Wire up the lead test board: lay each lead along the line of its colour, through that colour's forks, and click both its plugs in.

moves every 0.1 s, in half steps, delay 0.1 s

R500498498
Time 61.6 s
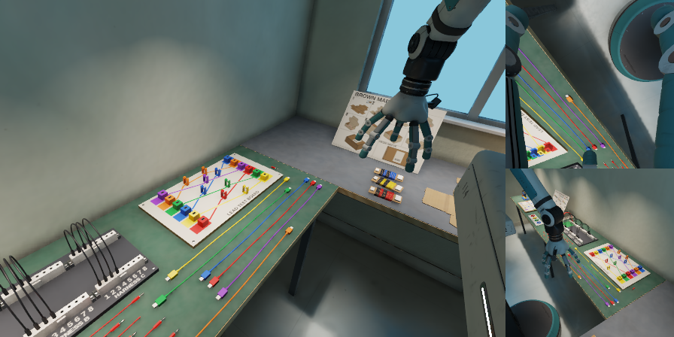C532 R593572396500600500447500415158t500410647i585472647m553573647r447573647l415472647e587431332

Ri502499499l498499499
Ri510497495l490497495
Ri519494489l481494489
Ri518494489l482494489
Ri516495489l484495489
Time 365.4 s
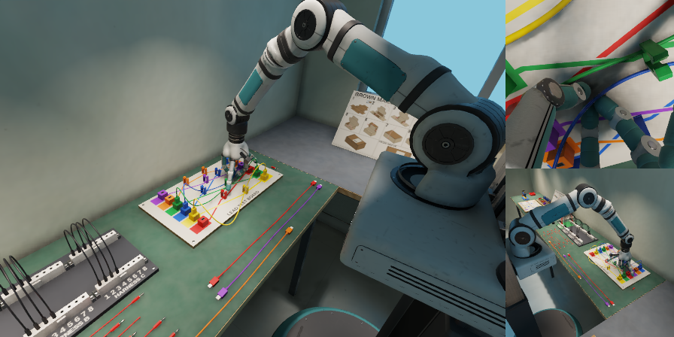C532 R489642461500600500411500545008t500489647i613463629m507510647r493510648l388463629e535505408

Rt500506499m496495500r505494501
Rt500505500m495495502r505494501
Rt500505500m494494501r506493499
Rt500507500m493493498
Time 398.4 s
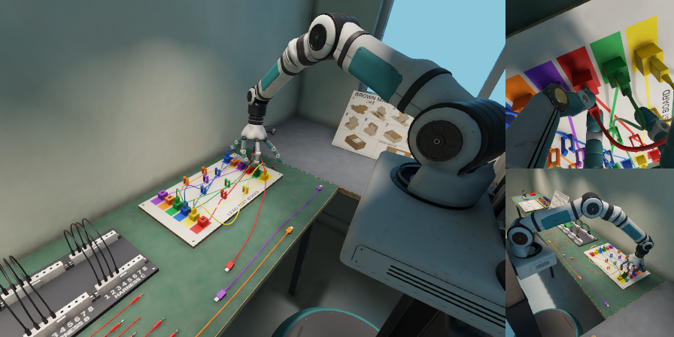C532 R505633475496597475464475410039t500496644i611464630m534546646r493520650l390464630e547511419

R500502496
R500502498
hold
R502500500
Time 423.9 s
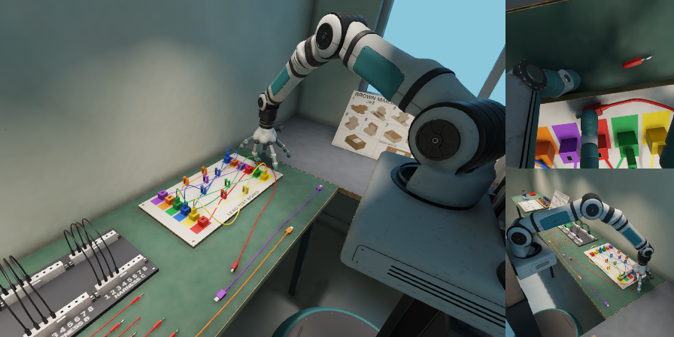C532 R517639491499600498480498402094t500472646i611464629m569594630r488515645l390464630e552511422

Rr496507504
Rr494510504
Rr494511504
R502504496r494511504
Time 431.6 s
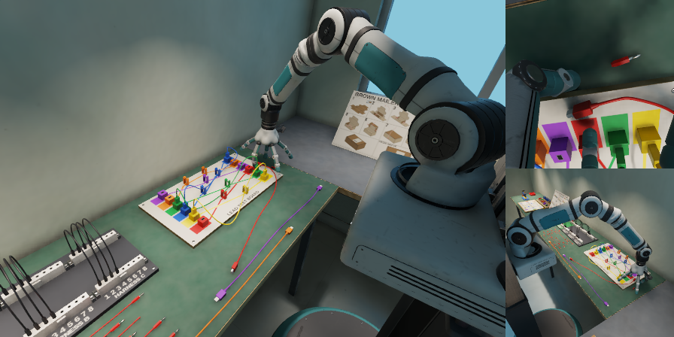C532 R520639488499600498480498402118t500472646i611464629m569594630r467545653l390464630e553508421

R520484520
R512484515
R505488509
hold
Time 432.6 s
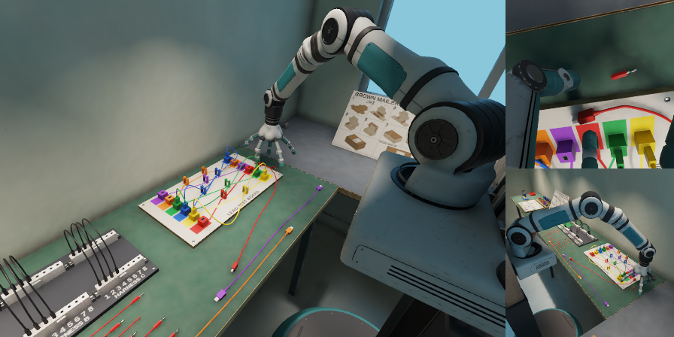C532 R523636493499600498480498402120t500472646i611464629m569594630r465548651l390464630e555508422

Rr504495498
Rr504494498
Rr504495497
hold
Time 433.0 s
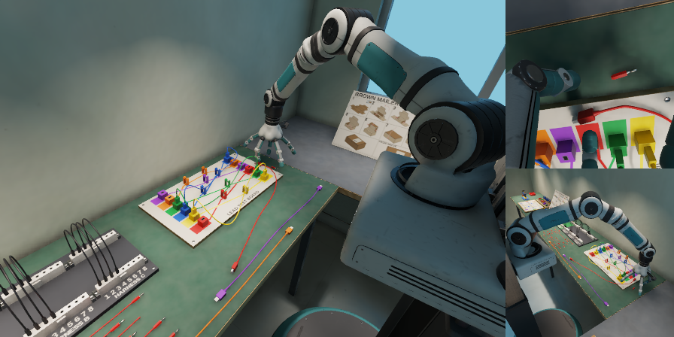C532 R523636493499600498480498402116t500472646i611464629m569594630r469543649l390464630e555508422

Rr501498499
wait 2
R498506498
R496514500
R498514500
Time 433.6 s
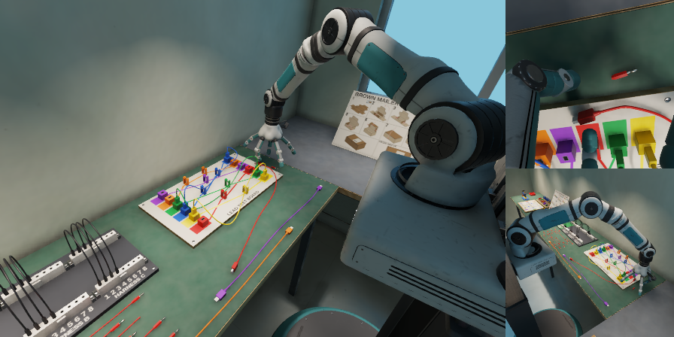C532 R523637493499600498480498402114t500472646i611464629m569594630r471540647l390464630e555508422

R500506500
R502502500
R502502498
hold
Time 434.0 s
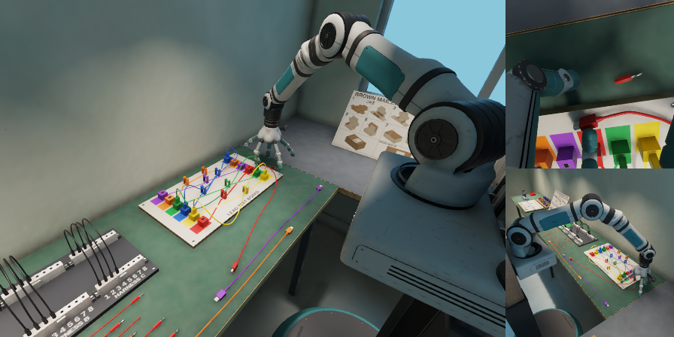C532 R522639493499600498480498402114t500472646i611464629m569594630r471540647l390464630e555510423

Rr501500500
Rr501500500
hold
Rr501500500
R500502496
R499502492
R497502490r501500501
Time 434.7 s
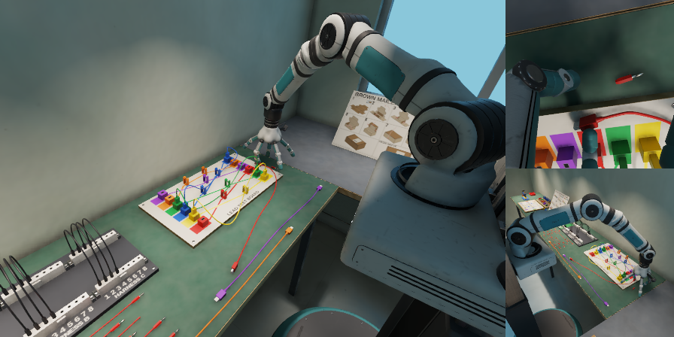C532 R522639493498600498480498402113t500472646i611464629m569594630r471539646l390464630e555511423

R497502490
R497504488r500503502
R497504488r499505502
R499506490r498507502
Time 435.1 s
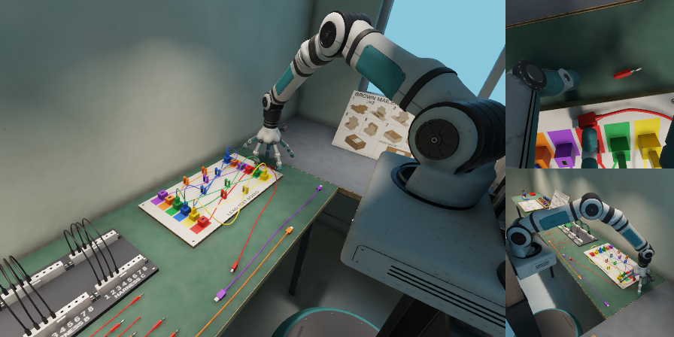C532 R521639491498600498480498402113t500472646i611464629m569594630r472539647l390464630e554510422

R499506492
R499500494r499500499
Rr500496498
hold
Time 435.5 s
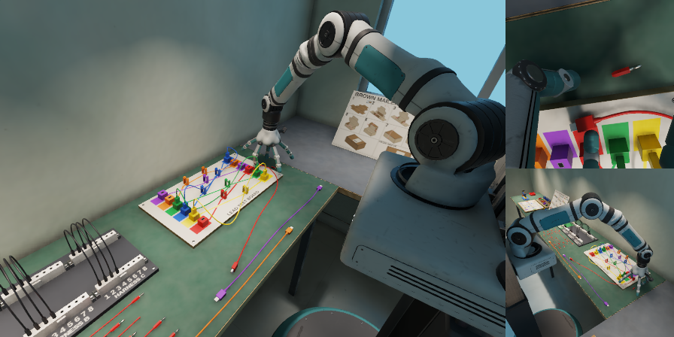C532 R521640490499600498480498402116t500472646i611464629m569594630r470543648l390464630e554510422

Rr501497499
hold
hold
hold
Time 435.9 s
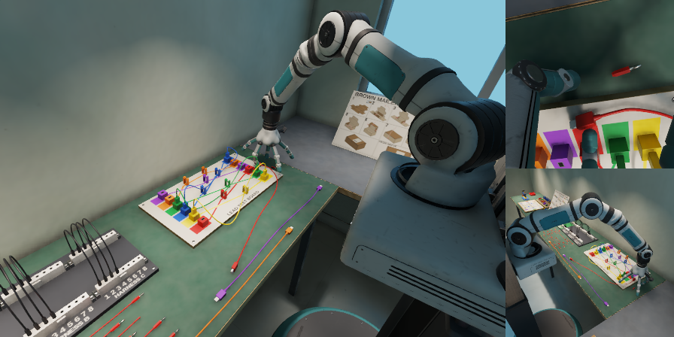C532 R521640490499600498480498402114t500472646i611464629m569594630r471540646l390464630e553509422

hold
hold
hold
hold
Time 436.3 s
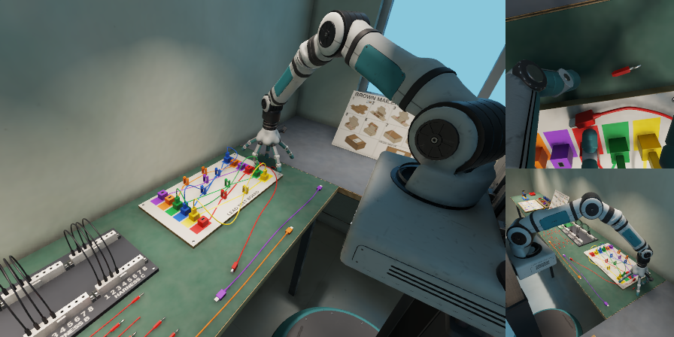C532 R521640490499600498480498402114t500472646i611464629m569594630r471540646l390464630e553509422

hold
hold
hold
hold
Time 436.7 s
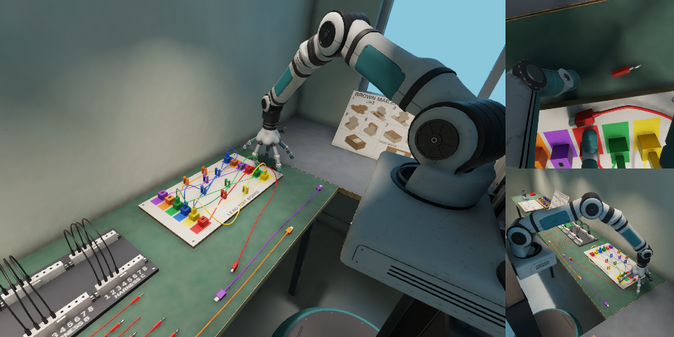C532 R521640490499600498480498402114t500472646i611464629m569594630r471540646l390464630e553509422

R500490498
R498482496
R491482491502492498500
R482488484504484498500
R478492482
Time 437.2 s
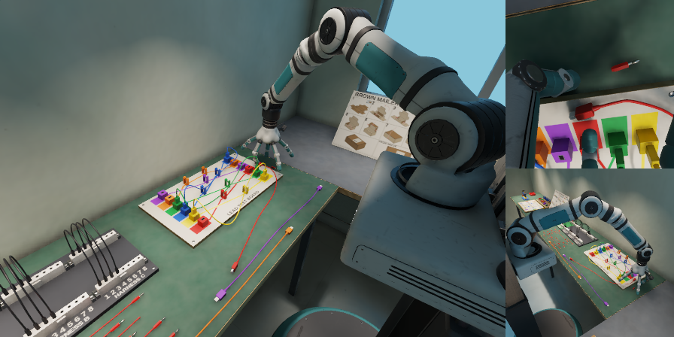C532 R520638489499600499483499402114t500472646i611464629m569594630r471540646l390464630e553507421

R478496482
R487498489
hold
hold
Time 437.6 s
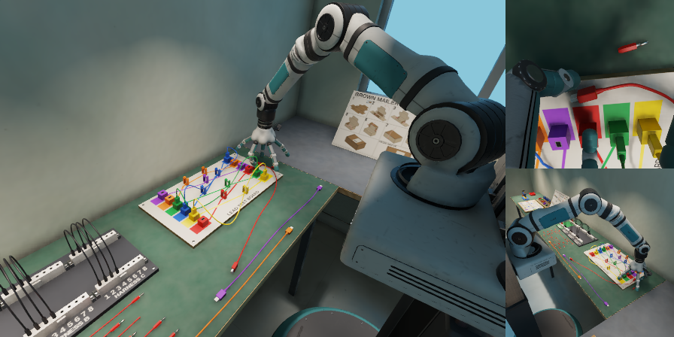C532 R516637486500600500487500401114t500472646i611464629m569594630r471540646l390464630e551506419

hold
Rt500510500
Rt500513502
Rt500515501
Rt500511499
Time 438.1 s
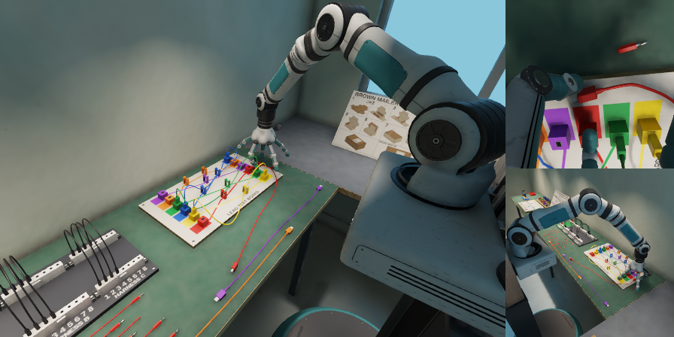C532 R516637486500600500487500401108t500479647i611464629m569594630r471540646l390464630e551506419

hold
hold
hold
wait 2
Rr506492503
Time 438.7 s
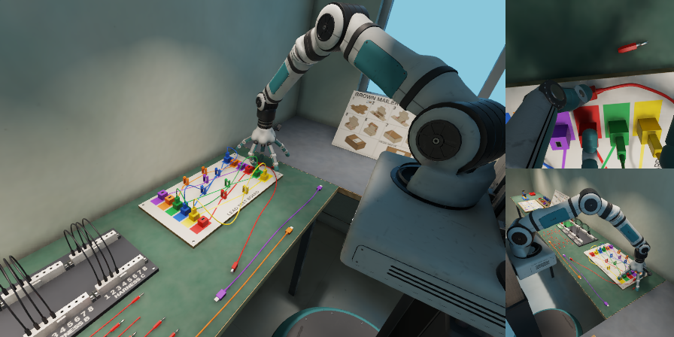C532 R516637486500600500487500401101t500490646i611464629m569594630r471540646l390464630e551506419

hold
Rr506492503
Rr506492502
Rr506492502
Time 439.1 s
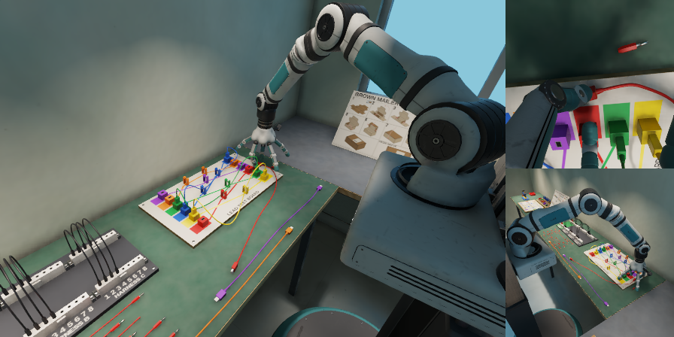C532 R516637486500600500487500401095t500490646i611464629m569594630r477532650l390464630e551506419

Rr506492501
Rr507491500
Rr508489498
Rr508488497
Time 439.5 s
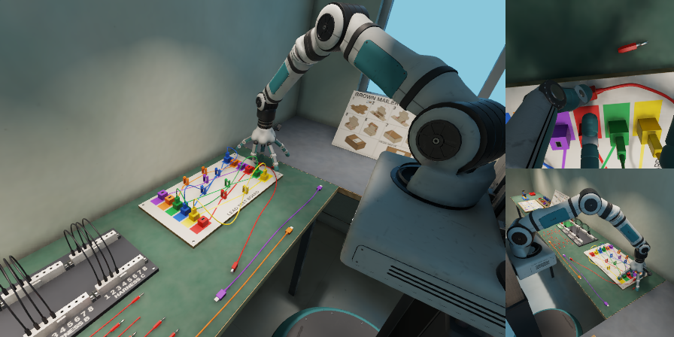C532 R516637486500600500487500401087t500490646i611464629m569594630r484522651l390464630e551506419

Rr509488496
Rr506491497
hold
R500498498
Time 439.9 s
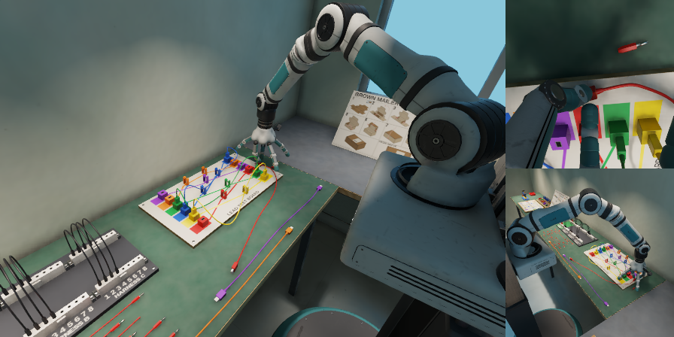C532 R516637486500600500487500401076t500490646i611464629m569594630r493509647l390464630e551506419

R500500498
R498504498
hold
R500502500
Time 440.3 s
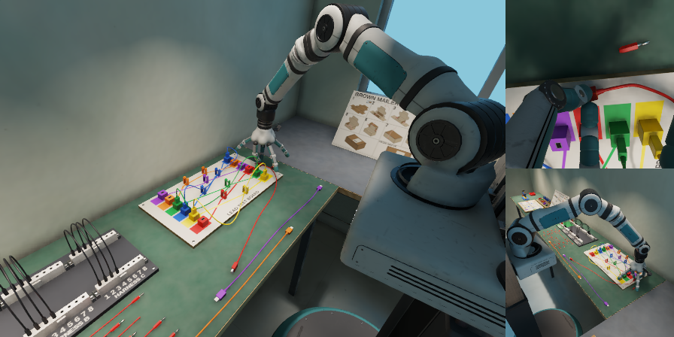C532 R515638486500600500487500401075t500490646i611464629m569594630r494508647l390464630e550506419

R502500500
hold
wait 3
R502500498
R502502498
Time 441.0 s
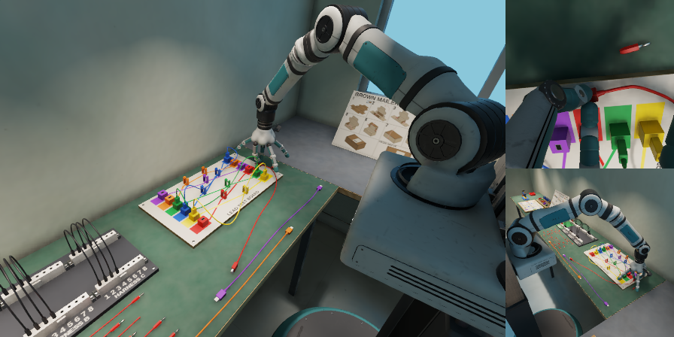C532 R516638486500600500487500401075t500490646i611464629m569594630r494508647l390464630e550507419

R502502498
R502502498
R500502496r500501500
R499502494
R497502492r499503501
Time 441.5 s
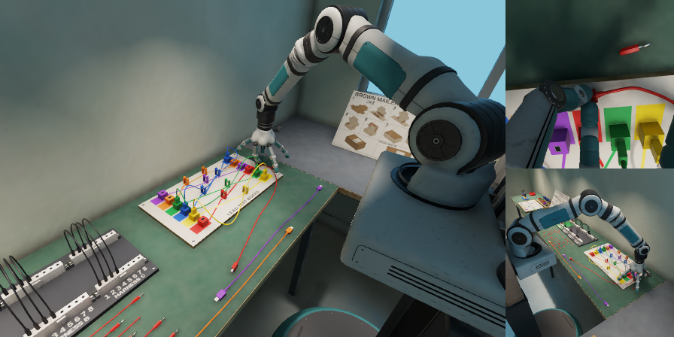C532 R516639486499600500487500401074t500490646i611464629m569594630r495507646l390464630e550507419

R497502490r498505503
R497502488r497507504
R497504488r495509506
R497506488r494509506
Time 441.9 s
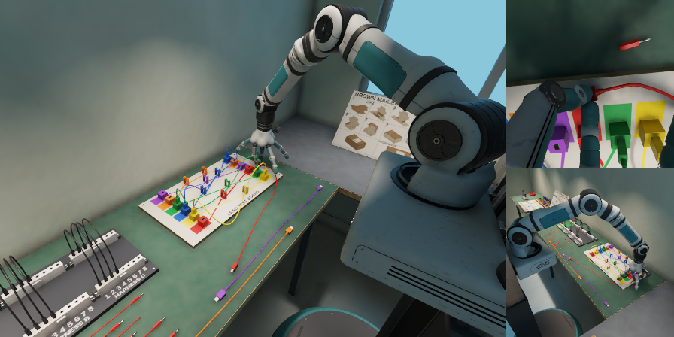C532 R515639485499600500487500401074t500490646i611464629m569594630r496507645l390464630e550507419

R497508488r493509506
R497504490r498500501
R499500492r503495497
R499500492t500500501r504493496
